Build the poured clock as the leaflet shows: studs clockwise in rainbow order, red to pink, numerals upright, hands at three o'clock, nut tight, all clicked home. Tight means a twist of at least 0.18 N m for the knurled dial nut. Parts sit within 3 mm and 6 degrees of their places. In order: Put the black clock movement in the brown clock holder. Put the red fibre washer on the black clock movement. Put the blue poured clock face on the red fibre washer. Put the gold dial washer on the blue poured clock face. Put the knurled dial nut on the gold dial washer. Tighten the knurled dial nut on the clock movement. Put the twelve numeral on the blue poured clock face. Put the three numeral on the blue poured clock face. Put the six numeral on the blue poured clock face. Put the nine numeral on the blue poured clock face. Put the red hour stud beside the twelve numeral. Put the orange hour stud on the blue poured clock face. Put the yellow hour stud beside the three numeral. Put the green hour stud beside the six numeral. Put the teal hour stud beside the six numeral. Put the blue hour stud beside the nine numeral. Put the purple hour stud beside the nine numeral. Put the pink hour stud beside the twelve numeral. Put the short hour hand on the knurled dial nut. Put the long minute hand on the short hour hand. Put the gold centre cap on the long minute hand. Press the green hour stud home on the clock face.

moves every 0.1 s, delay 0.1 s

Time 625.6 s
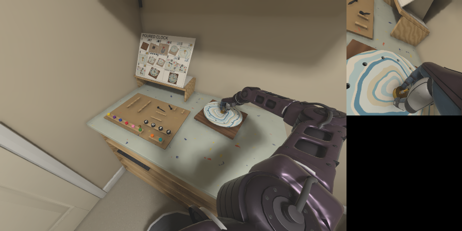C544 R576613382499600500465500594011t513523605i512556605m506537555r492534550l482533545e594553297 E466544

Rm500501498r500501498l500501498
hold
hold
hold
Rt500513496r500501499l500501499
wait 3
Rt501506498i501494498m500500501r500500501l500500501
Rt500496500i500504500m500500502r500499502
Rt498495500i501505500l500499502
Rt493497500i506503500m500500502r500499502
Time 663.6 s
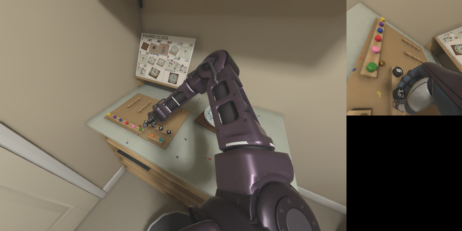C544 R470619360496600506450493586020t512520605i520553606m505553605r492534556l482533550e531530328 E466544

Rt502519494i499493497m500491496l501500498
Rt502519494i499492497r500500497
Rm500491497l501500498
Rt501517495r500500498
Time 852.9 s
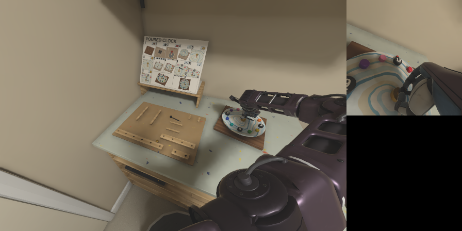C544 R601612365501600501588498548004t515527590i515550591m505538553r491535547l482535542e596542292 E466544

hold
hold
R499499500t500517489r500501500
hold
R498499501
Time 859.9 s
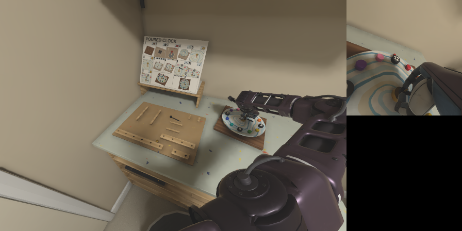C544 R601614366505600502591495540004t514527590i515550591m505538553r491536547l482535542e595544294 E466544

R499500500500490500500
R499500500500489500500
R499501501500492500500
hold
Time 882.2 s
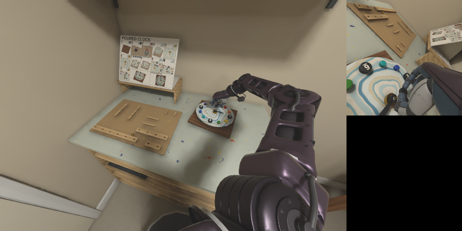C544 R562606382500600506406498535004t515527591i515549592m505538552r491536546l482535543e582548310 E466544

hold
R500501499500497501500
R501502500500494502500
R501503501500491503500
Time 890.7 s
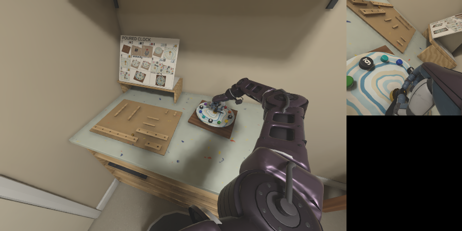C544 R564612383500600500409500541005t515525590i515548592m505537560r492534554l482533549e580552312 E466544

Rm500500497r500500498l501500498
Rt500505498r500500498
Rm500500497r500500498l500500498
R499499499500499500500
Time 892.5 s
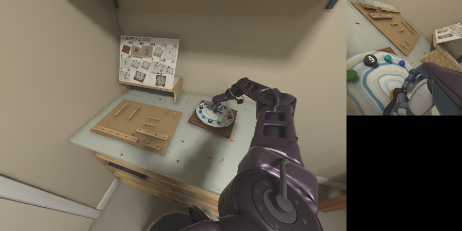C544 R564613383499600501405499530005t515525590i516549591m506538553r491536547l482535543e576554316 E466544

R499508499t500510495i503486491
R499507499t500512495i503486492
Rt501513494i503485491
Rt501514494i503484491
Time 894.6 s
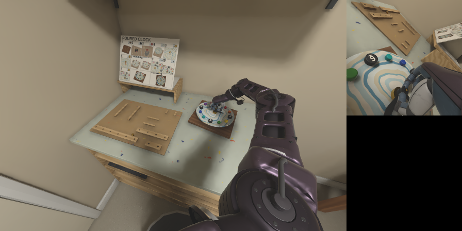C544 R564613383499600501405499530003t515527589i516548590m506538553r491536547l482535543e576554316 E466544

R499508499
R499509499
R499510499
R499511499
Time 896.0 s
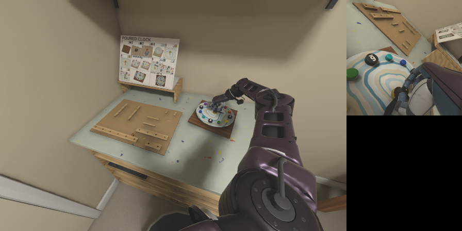C544 R564613383499600500405499530004t515527589i516548590m506538553r491536547l482535543e576554315 E466544

Rt499497498i500502498
Rt499496500i500503499
Ri500502499
Rt500498500
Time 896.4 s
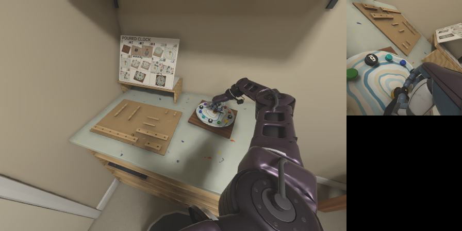C544 R564613383499600500405499530009t514523588i515551589m506538553r491536547l482535543e576554315 E466544

hold
R500498498t500501500i499503501m500499503r500499503l500499503
R500496499t500500501i499504502m500500505
R500492499t500500502i499504502m500500505r500498506l501498505
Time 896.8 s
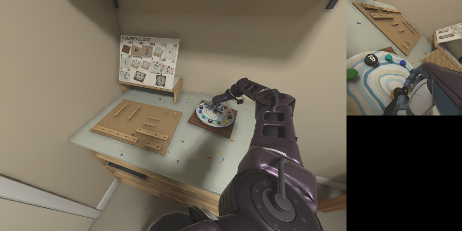C544 R564613383499600500405499530010t514523588i515553589m506537554r491536548l482534544e576554315 E466544

R500490500m500500505r500500503l500500503
R500490499t500499501i500502501m500499504r500500503l500500503
R499493498m500499504r500500502l500500501
R499497498l500500501
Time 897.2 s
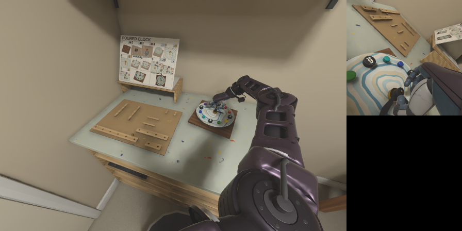C544 R564609383499600500405499530012t514522590i514557591m506537560r491535553l481534548e577553315 E466544

Rl501500501
Rt500505500i500495500r500499502l501499502
hold
Ri500495500
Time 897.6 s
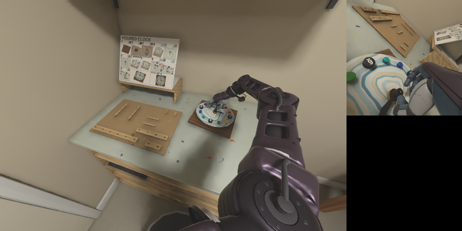C544 R564609383499600500405499530008t514525590i515554592m506537562r492534555l482533550e577553315 E466544

Ri501495500
hold
Rt500501500
Rt500502500i500499500
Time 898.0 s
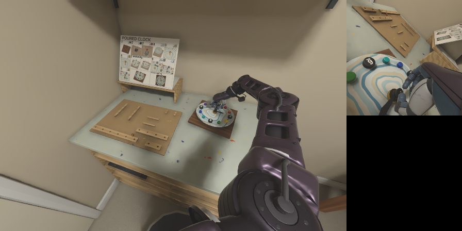C544 R564609383499600500405499530003t514527590i516549592m506537562r492534556l482532550e577553315 E466544

hold
Rt501499500i500499500
Rt501502499i501496498m500500499r500500499l500500499
Rt500502500i499500500m499500500r500501500l500501500
Rt500503499i500497499r500500499l500500499
Rt499501501i499502501m500500501r500500501l500500501
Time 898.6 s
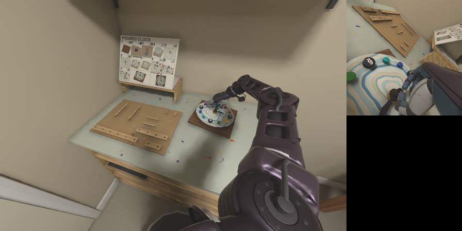C544 R564609383499600500405499530000t515529590i516547591m505537562r492534555l482533550e577553315 E466544

hold
Rt500500501
Ri500501500
R499499499501503502500
R499500498502509505500l500500499
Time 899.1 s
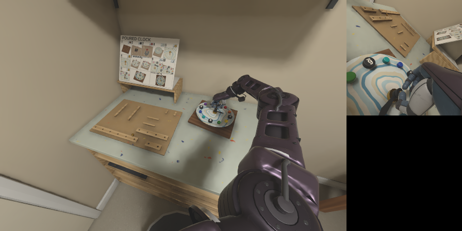C544 R564609383499600501405499531000t515530591i515549592m505537563r492534556l482533551e577553314 E466544

R500501498503511506500
R500502498
R499503499
R498503499
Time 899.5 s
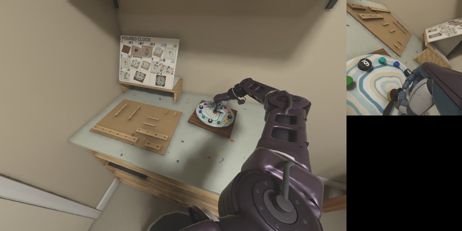C544 R564610383494600504409493540000t515530591i515549592m505537563r492534556l482533550e581553311 E466544

R499502499500501500500
R499501499500504501500
R499501499500506501500
R499501499500507500500
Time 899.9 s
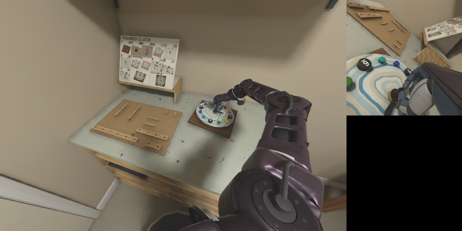C544 R564611383493600504411492544000t514530590i515549591m505537563r492534556l482533550e582553310 E466544

R499501499500505500500
hold
R499501499500501500500
Rt501499501
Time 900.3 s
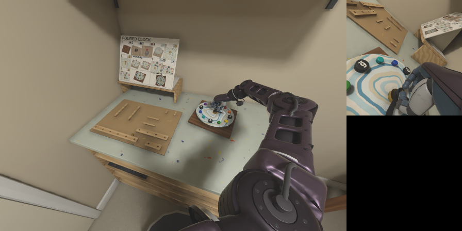C544 R564611383493600504413492548000t514531590i515549591m505537563r492534556l482533550e584553309 E466544

hold
hold
R499501499500502499500
R499501499500503499500i499500501
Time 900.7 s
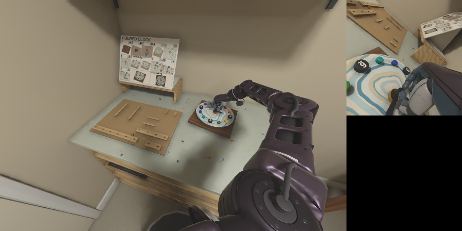C544 R564611383493600504413492549000t514530590i515549591m505537563r492534556l482533550e584553308 E466544

R499503499500503500500t500499501
R499505499
R499507499t500498501
R499509499
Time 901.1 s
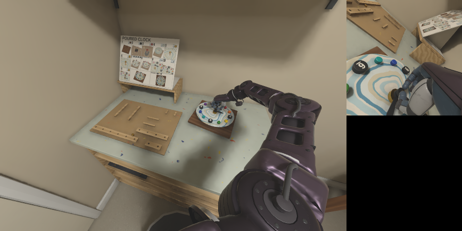C544 R564611384493600505415491552000t514530590i515549591m505537563r492534556l482533550e585553309 E466544

R499510499
R499510499t501499502
Rt501500501i500498500r500500499
Rt501504499i501495498m500500498r500500498l501501499
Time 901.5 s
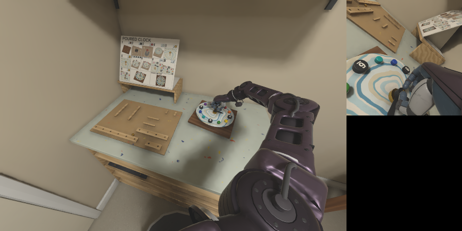C544 R564611384492600505415491552000t514530589i515549591m505537563r492534556l482533550e584553309 E466544

R499501500t501508497i501492496m500500497r500500497l501500498
Rt502509497i502491496
Rm500500497r500500497l500500498
Rt501507498i501494498m500500497l500500498
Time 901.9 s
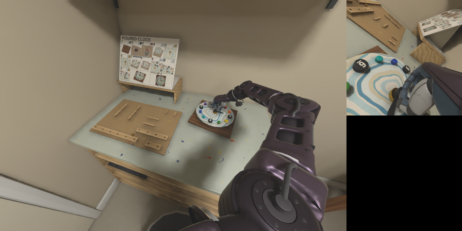C544 R564611383493600504415492552000t515533588i517545589m505537560r492534553l482533548e584553308 E466544

Rr500500498
Rt501508497i501493497m500500497r500500498l501501498
R499500499t500503499i500498499r500500498
R499499499t500498502i498503502m500500497r500500498l500501498
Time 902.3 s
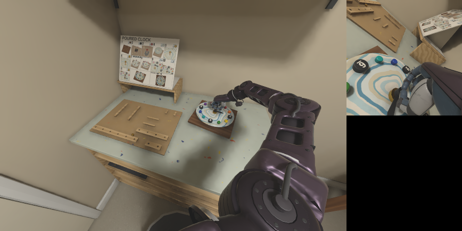C544 R564611383493600504415492551000t515533588i519544590m505537556r492534550l483534545e584553308 E466544

R498496499t500499501i498502501m500500499r500500499l500500499
R498494499t501500500i500499500m500500501r500500501l500499501
R499489499t500499499i501501499m500500502
R499483499t500497499i500504499m500500502
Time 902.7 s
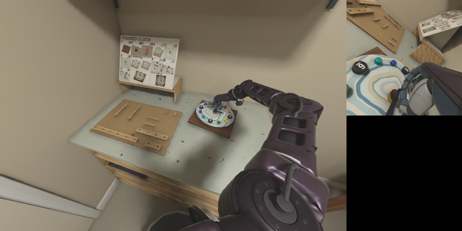C544 R564609383493600504415492551000t515532589i517545591m505537556r492533551l482533545e585552307 E466544

R499482499t500497500i500505500m500500503r500500502l500500501
Rt500497501i499504501m500500504l500500501
Rm500500504l500500501
Rt500498501i498502501m500500503r500500502l500500501
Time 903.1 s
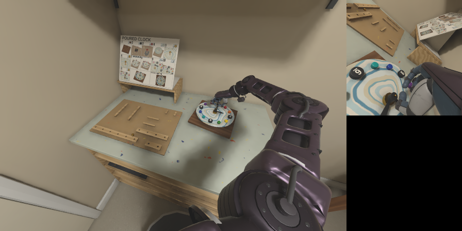C544 R564605383493600504415492551003t515529589i516551591m505536560r492533552l482533547e586551306 E466544

R499499499m500500502l500500501
Rt500499501l500500501
Rt500497504i499504505m500500504r500500501l500500501
Rt500487511i498515512m499504519r500500501l500500501
Rt500476514i502528513m498523537l500500501
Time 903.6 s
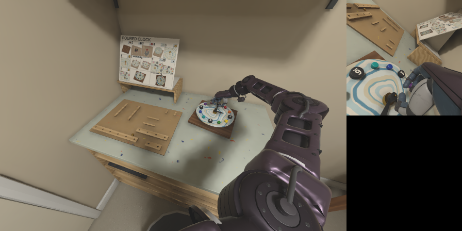C544 R564605383493600504415492551010t515524594i514557597m506536567r492533554l482533548e586551306 E466544

Rt499468510i504531508m499543539r500500501l500500501
Ri505520502m499545525l501500502
Rt498485499i504508499m502534508
Rt499493498i503504499m502518500
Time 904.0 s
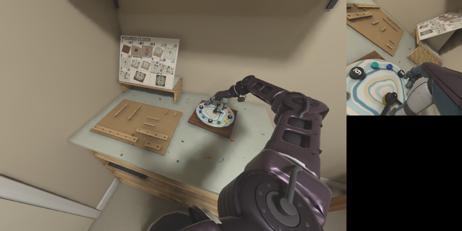C544 R564605383493600504415492551076t514494605i518586605m504578606r492533555l482533550e586551306 E466544

hold
Rt500504501i501499501m501497500
R490496496t500516501i500486501m500488500
R479493493i500489501
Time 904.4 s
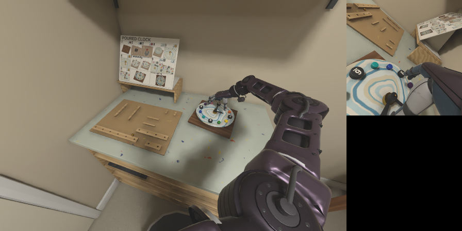C544 R563604383493600504415492551077t513495604i520584606m506584605r492533555l483533550e586551306 E466544

R463492488t500512500i500489500m500488500
R452494484500499499500t500510500i500491500m500488500
R444497482t500514500i500489500m500488500
R441499481t500515500i500489500m500488500
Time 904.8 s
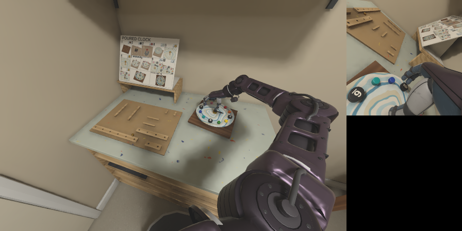C544 R549602378494600504414493551050t513509605i520572606m505571605r492533555l483533550e589551303 E466544

R441500481499500500500i500489500m500488500
R441500481t500500499i500496500m500497500
R441499481t500510497i499493498m500494498r500501499l500500499
R442500481500499500500t500500499i500497499m500498499r500501500l499500500
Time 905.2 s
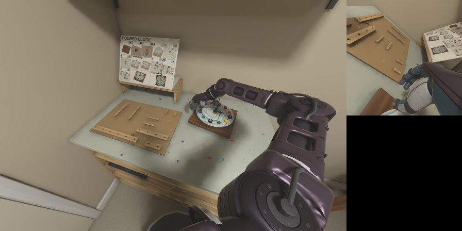C544 R526602371495600504414494551029t513520604i520561606m505560605r492533555l483533550e586551307 E466544

R441500480t501513497i499491498m500492498r500501499l500500499
R442500480t502521493i499488497m499488496r500500498l500500498
R442499481499500500500t500497502i500500501m500500501r500500501l501500500
R442499481t500498501i500501501m500500501r500500501
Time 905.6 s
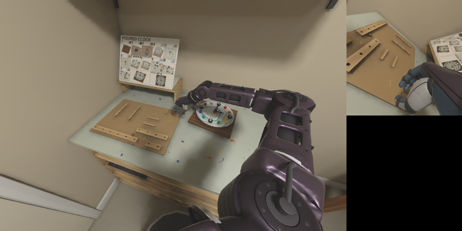C544 R500602363495600503413494550001t514536600i519550603m505550602r492534554l482533549e577551314 E466544

R441500481t498486504i501506502m500506503l500500501
R442501481500499500500m500503501
R442502481
R442503481
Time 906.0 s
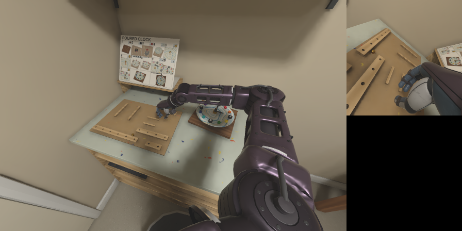C544 R477603356496600502413495549020t512523604i520556605m505556605r492534555l482533550e562552324 E466544

R443505481500500500500
R444508481
R445514481e446489513
R449519483500499500500e448490508
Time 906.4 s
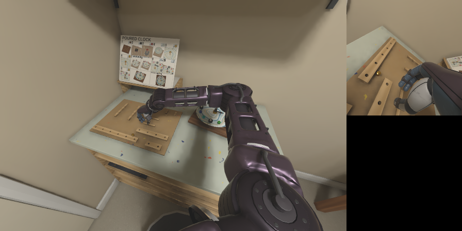C544 R457605349496600502413496549021t512523604i520556605m505556605r492534555l482533550e543552330 E466544

R461522487
R477525491
R491517496
R498507498
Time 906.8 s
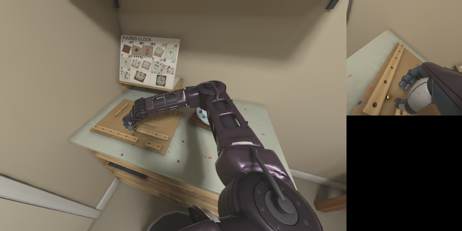C544 R444615345497600501413496548021t512523604i520556605m505556605r492534555l482533550e531554331 E466544

hold
hold
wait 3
R500499500
hold
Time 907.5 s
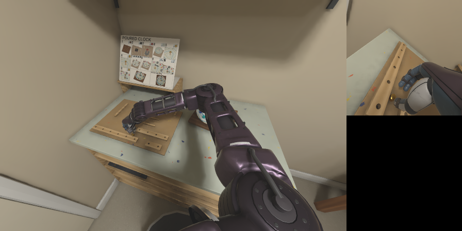C544 R444615345496600502413496548021t512523604i520556605m505556605r492534555l482533550e531555331 E466544

R500500500
hold
hold
R500499499
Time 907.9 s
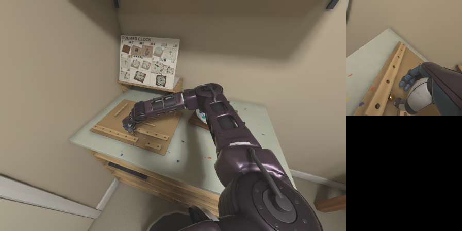C544 R444615345496600502413496548021t512523604i520556605m505556605r492534555l482533550e531555331 E466544

R500502499
R500511499
R500518499500500499500
R500519499
R499513499
